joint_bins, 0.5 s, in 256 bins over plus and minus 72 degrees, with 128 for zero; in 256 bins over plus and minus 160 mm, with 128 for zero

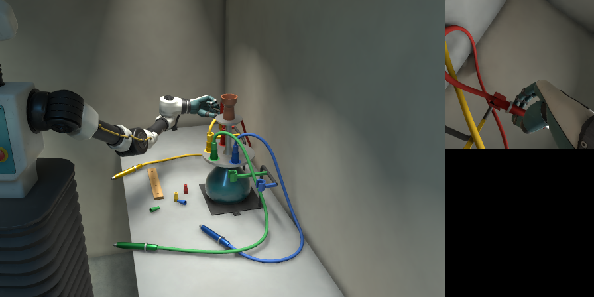R joints 46 22 44 -67 -61 4, 559 -624 238, -41 -90 -16, 91 -42 3, 14, tips 14 29 124, 24 58 125, 6 59 125, -10 43 56, -22 41 51. Torso joints 330. Base. Camera -1137 -636 922, 90 0 -44, 1 -100 1

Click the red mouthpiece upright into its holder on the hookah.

125 128 124 125 130 135 0 128 131 126 128 126 127 128 126 127 128 128 128 128 128 128 128 128 128 128
